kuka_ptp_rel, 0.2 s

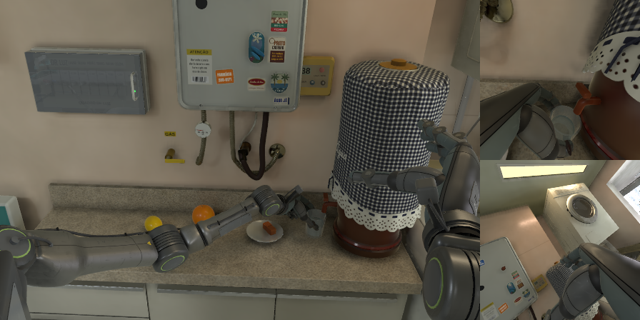R joints 74 29 92 73 -61 62, 712 -59 604, -2 99 -15, 91 8 40, 114, tips 18 -13 147, 25 124 148, 5 125 149, -15 125 145, -33 123 122. L joints 52 31 52 7 -53 82, 963 493 65, 65 -30 -69, -42 -91 0, 58, tips 17 -17 148, 28 -94 149, 8 -93 149, -12 -51 67, -26 -50 61. Torso joints 682. Camera 305 -470 854, 33 83 -44, 93 -36 1

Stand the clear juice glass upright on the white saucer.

R: PTP_REL {A1 -0.03, A2 0.02, A3 -0.04, A4 0.05, A5 0.03, A6 -0.05}
L: PTP_REL {A1 -3.79, A2 1.92, A3 8.21, A4 2.66, A5 -4.26, A6 -0.38}
L: GRIP(43.1)
